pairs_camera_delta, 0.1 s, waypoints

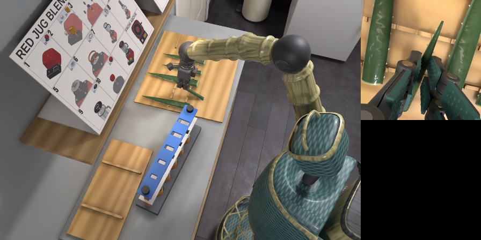R 14 -170 1596, -9 49 87, 32 -81 49, 12. Base. Camera 2223, 0 -52 -86

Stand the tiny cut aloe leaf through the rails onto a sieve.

position x=+21 y=-2 z=-26 rotation rx=+3.0 ry=-15.0 rz=+2.2 grip=-1 | base forward=+0 left=+0 turn_left=+0.0
